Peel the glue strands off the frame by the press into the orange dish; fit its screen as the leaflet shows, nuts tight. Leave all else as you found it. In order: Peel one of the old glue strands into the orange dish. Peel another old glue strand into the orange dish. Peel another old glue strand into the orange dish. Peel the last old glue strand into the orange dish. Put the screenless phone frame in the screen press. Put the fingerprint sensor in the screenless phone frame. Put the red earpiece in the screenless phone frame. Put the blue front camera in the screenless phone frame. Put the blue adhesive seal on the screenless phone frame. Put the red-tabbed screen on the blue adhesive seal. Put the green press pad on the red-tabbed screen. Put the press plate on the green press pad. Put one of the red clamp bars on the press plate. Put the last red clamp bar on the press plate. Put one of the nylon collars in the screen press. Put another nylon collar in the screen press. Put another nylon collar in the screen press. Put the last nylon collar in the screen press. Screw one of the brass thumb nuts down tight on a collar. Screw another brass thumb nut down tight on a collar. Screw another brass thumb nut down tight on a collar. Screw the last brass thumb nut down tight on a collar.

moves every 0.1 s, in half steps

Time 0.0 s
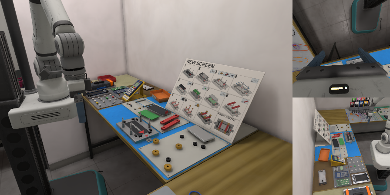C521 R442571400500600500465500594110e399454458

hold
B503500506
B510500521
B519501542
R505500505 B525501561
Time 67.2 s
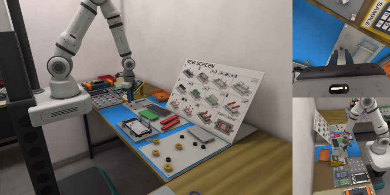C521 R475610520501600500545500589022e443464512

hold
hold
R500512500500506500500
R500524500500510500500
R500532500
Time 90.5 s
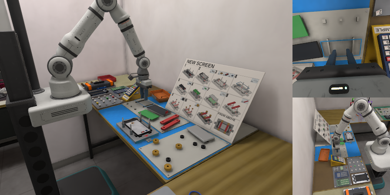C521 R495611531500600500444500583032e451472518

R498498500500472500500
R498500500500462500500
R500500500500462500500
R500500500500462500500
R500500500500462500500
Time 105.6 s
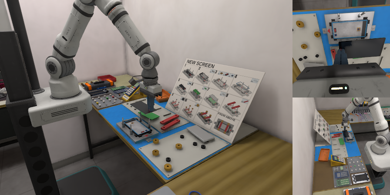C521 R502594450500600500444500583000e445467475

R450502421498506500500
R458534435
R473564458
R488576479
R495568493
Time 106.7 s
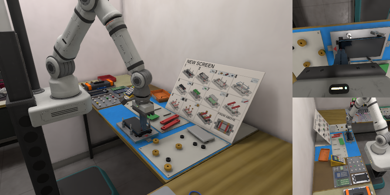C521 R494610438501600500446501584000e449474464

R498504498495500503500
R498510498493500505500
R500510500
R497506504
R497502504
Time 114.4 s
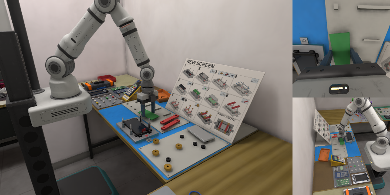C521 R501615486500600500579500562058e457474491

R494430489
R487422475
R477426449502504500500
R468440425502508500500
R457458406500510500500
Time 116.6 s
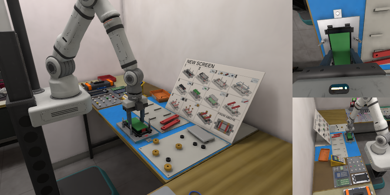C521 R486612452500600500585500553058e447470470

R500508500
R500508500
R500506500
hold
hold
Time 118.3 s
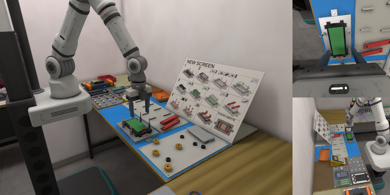C521 R493598451501600500585500552073e440465474

R608496476502506500500
R615514473502506500500
R613520473500506500500
R613522473498506500500
R613522473500506498500
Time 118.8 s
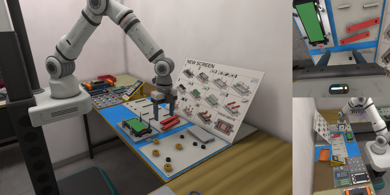C521 R521601444500600500588500548073e455478470

R615522473500508498500
R615522473
R613522475498506500500
R609522474500506498500
R603522475500508498500
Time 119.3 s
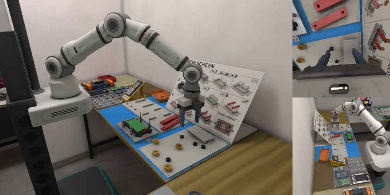C521 R549606437500600501591500542073e471500466

R577524480
R549526489
R523516494
hold
hold
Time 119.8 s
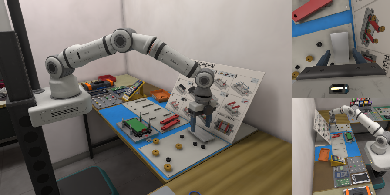C521 R558610435500600500591499541073e477515465

hold
hold
R500512498
R498524498
R498532498
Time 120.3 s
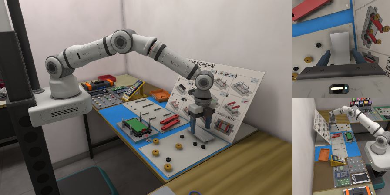C521 R558613435501600500591499541073e478516464

R500526498
R500516500
hold
hold
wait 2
R500500500500500500480
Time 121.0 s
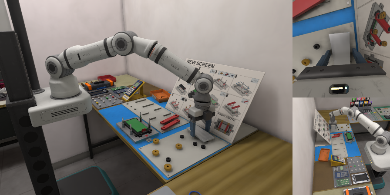C521 R558616435501600500591499541073e478518464

hold
hold
hold
hold
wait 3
R494478501
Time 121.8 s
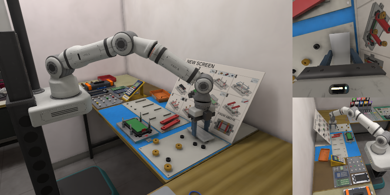C521 R558616435501600500591499541058e478518464

R485456503
R453444511500498500500
R419450519500494500500
R393460524500494500500
R385466527500494502500
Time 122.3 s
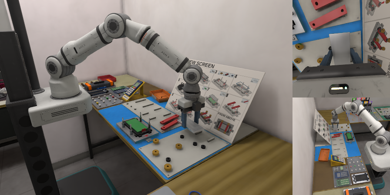C521 R544606438501600500590499544058e470498466

R383472528500494502500
R385472527500494502500
R385472527500494500500
R385472527502494500500
R384472529502494502500
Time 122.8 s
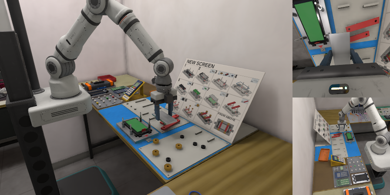C521 R515599445501600500588499548058e453475471

R384472529500494502500
R385480527500494502500
R391494526500494502500
R417530519
R447560512500496500500
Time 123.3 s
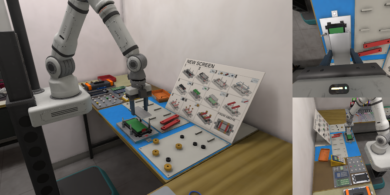C521 R489598452501600500585500552058e439463474

R475570505
R489554502
R498528502
hold
hold
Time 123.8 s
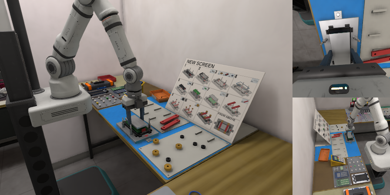C521 R485609453501600500585500553058e445468471

R500498500
hold
R500502500
R500504500
R500508500
R500508500
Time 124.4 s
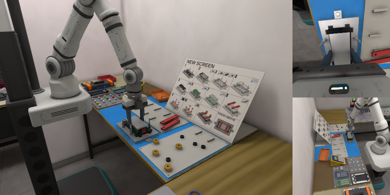C521 R485610453501600500585500553058e446469471

R500508500
R500508500
R500508500
hold
hold
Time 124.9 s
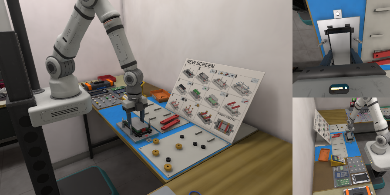C521 R485612453501600500585499553058e447470470

hold
R500500500500500500510
hold
hold
hold
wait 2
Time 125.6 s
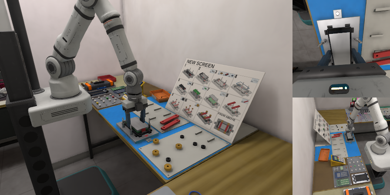C521 R485612453501600500585499553068e447470470

R502478500
R506456501
R516446501
R526454503500498500466
R530468502500486500500
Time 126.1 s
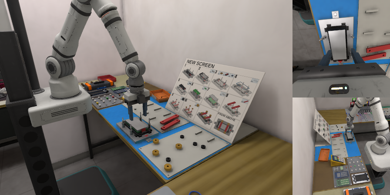C521 R489603453501600500584499554060e443466473

R524482503500472500500
R520490502500462500500
R522494502500458500500
R524496503500458500500
R526496503500458500500
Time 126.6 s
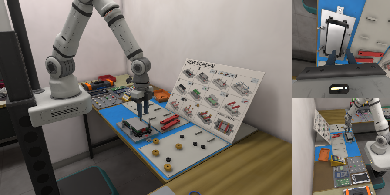C521 R495600453501600500562500579034e443466475

R528498503500460500500
R530498504500460500500
R532500504500460500500
R534500504500458500500
R534502504500458500500
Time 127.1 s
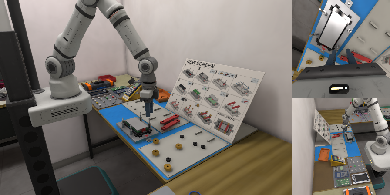C521 R503600454500600500530500595034e447469475

R534502504500458500500
R534502503500460500500
R534502504500460500500
R536502505500460500500
R536500503500458498500
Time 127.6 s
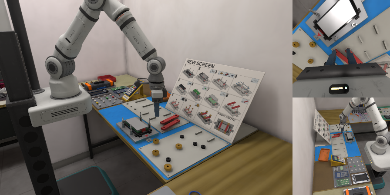C521 R511601455500600500495500600034e452473476

R534502503500458500500
R534502503500460500500
R534502504500460500500
R532504504500460498500
R530504504500458498500
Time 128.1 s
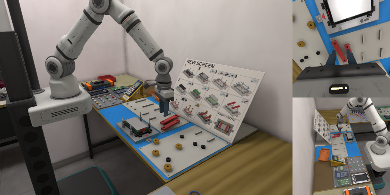C521 R520601456501600500461500592034e456477476

R528506503500460500500
R526506503500460500500
R522510502500462500500
R522516502500470500500
R524524503500480500500
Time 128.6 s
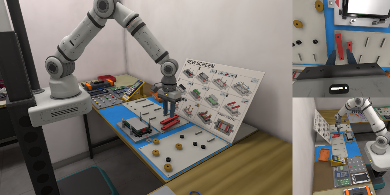C521 R526604457500600500434500576034e460481476

R520534502
R512538502
R504526501
hold
hold
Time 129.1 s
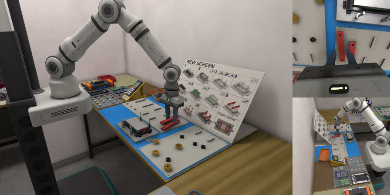C521 R528610457500600500433500574034e465486475

R498500500
hold
hold
R498514500
R498528500
R498536500
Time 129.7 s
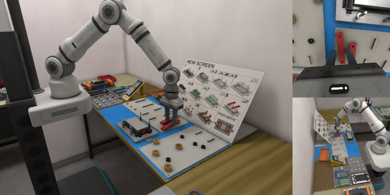C521 R528614457500600500433500574034e466487475

R500530500
R500518502
hold
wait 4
R500498500500500500483
hold
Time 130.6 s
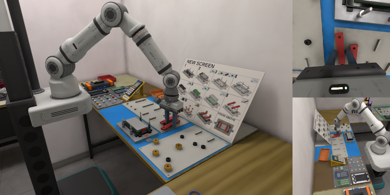C521 R528617457500600500433500574034e467490475

hold
hold
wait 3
R500500498500500500495
hold
hold
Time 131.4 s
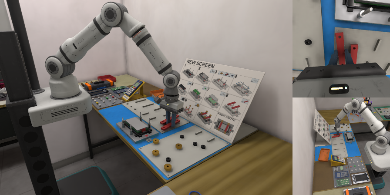C521 R528617457500600500433500574021e467490475

hold
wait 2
R500480502
R498456502
R492428500
R477418502
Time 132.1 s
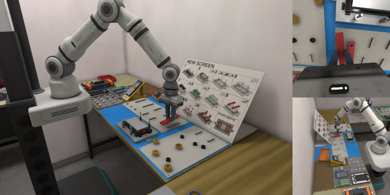C521 R527607457501600500433500574021e464485476

R451426503500504500500
R422444505500508500500
R397468507500512500500
R387482507500514500500
R382492508500514502500
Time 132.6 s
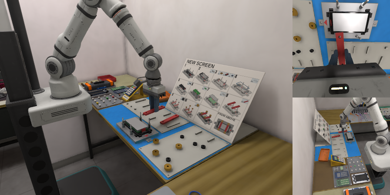C521 R505597459501600500439501579021e448469478

R384496508500512502500
R389500507500512502500
R397506507500512500500
R426516504500508500500
R456524504
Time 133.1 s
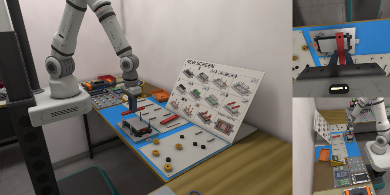C521 R481599461501600500447501584021e436461479

R484520501
hold
hold
hold
hold
R500502500500500502500
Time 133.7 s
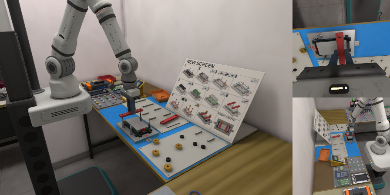C521 R480601461501600500446501584021e437461478

R500506500499500506500
R500508500499500506500
R500510500
R500510500
R500510500
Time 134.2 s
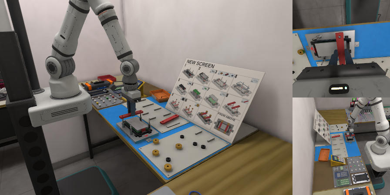C521 R480603461498600499446500584021e439463478

R500510500
R500510500
R500512500
R500512500
R500510500
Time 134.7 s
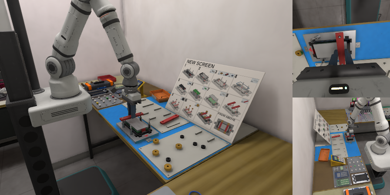C521 R480606461498600499446500584021e442465477

R500510500
R500510500
R500512500
R500510500
R498510500
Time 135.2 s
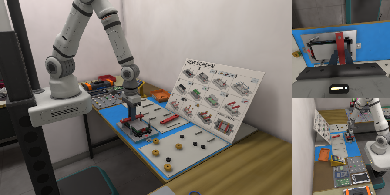C521 R480609461498600499446500584021e444466476

R500508500
hold
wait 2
R500502500500500502510
hold
hold
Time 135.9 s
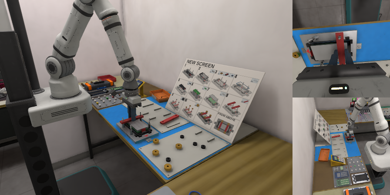C521 R480610461498600499446499584021e445467476

hold
hold
hold
R500500498
hold
hold
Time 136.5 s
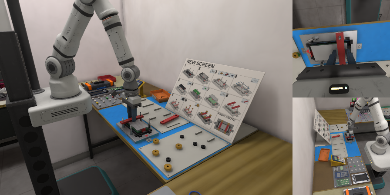C521 R480610461497600499446499584031e445467476

hold
R500480500
R504458503500500500503
R519442506
R541442510500498498500
R571464514500494498500
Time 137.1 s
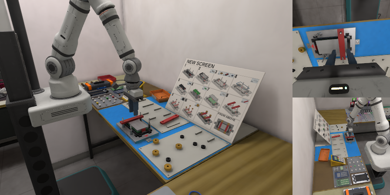C521 R484600461498600499446500584034e439463479

R592490520500492498500
R603516524500492500500
R607526525500492498500
R606528522500490498500
R604528522503492496500
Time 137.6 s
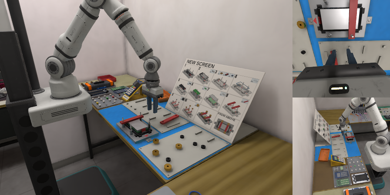C521 R508602467499600499440500580034e452471482

R598528521503492496500
R590530519501492496500
R566528515500494498500
R541526510
R518516503
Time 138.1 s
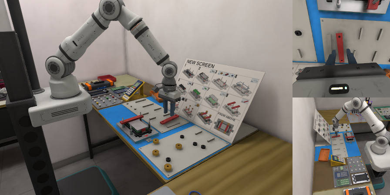C521 R527610471500600500436500577034e464483483

hold
hold
hold
hold
R500514500
R500528500
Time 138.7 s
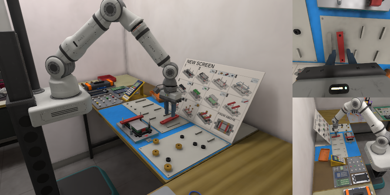C521 R528611471501600500436500577034e465485483

R500534502
R500528500
R498518500
hold
R500500500
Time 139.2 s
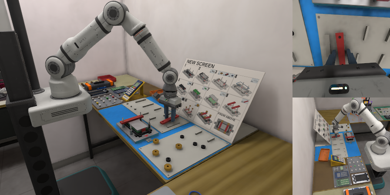C521 R528617471500600500436500577034e468488483

hold
hold
R500500500500500500482
hold
hold
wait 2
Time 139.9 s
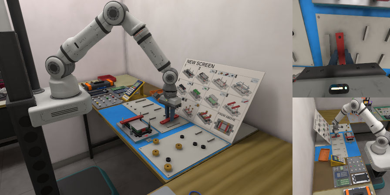C521 R528617471500600500436500577021e468488483

hold
R500498500500500500494
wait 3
R500480500
R498458500
R491434494
R479426484
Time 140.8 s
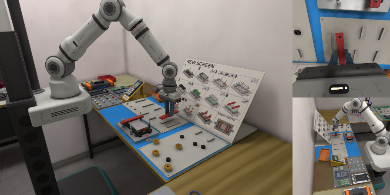C521 R527608470501600500436500577021e465484483

R457432467500504500500
R436448453500508500500
R420468442500510500500
R414480437500508500500
R411488434500508502500
